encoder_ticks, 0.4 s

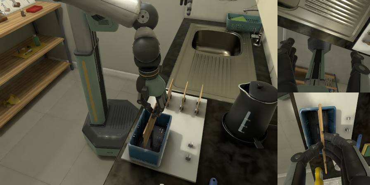R joints 25 122 -42 100 -64 25 105, 322 -672 193, 12 -3 -99, 96 -26 12, 0, tips 0 -9 144, 23 7 146, 0 7 146, -23 7 146. L joints 144 -3 -118 86 -63 56 -91, 482 -61 342, 0 0 -100, 0 -100 0, 126, tips 0 76 145, 23 -74 147, 0 -74 147, -23 -74 147. Torso joints 743. Base. Camera 311 -1156 693, -6 75 -66, 100 7 -1
2331,3435,1576,3181,1315,2327,3237,0,0,-9,144,23,7,146,0,7,146,-23,7,146,3682,2010,704,3024,1336,2680,1015,126,0,76,145,23,-74,147,0,-74,147,-23,-74,147,743,0,0,2048

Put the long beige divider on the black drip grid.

2335,3425,1562,3184,1325,2314,3241,0,0,14,131,23,-5,141,0,-6,140,-23,-4,141,3681,2010,704,3023,1336,2681,1015,126,0,76,145,23,-74,147,0,-74,147,-23,-74,147,743,0,0,2048
